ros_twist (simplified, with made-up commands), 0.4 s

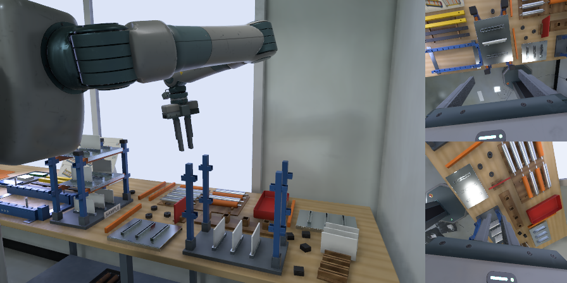R 578 -154 1144, 10 -8 -99, 79 -60 13, 28. L 497 343 1310, 0 0 -100, 0 -100 0, 128. Base. Camera -381 -622 1342, 92 35 -17, 35 -94 0

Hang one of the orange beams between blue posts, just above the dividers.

right_twist: {linear: {x: 0.050, y: 0.187, z: -0.120}, angular: {x: -0.03, y: -0.08, z: 1.55}}
right_gripper: {position: 0.028}
left_twist: {linear: {x: 0.000, y: 0.001, z: 0.000}, angular: {x: 0.00, y: 0.00, z: 0.00}}
left_gripper: {position: 0.128}
cmd_vel: {linear: {x: 0.000, y: 0.000}, angular: {z: 0.000}}
